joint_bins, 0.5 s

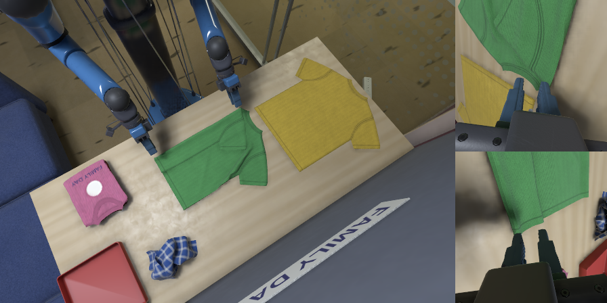R joints -15 -41 131 -11 -55 -72, 313 -189 83, 59 0 -81, 81 0 59, 22. L joints -15 -41 131 -11 -55 -72, 312 189 83, 59 0 -81, -81 0 -59, 22. Torso joints 736. Base. Camera 708 -89 993, -25 15 -96, 52 85 0

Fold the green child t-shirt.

147 169 124 149 65 98 91 135 178 119 143 60 111 105 128 128 128 128
